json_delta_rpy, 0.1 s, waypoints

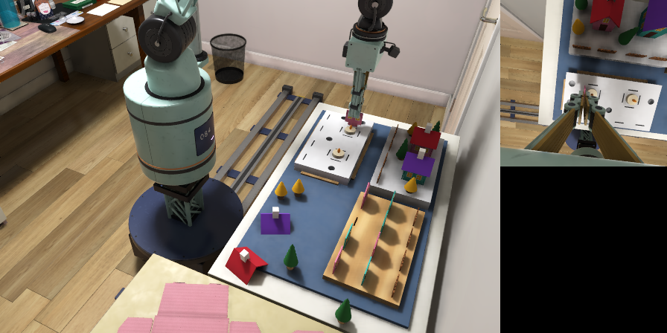R 609 112 902, 0 0 -100, 1 -100 0, 1. Camera 808 -1013 1629, -33 68 -66, 90 44 0

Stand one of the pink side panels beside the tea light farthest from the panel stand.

{"arm": {"position": {"x": 0.0, "y": 0.0, "z": -8.0}}}
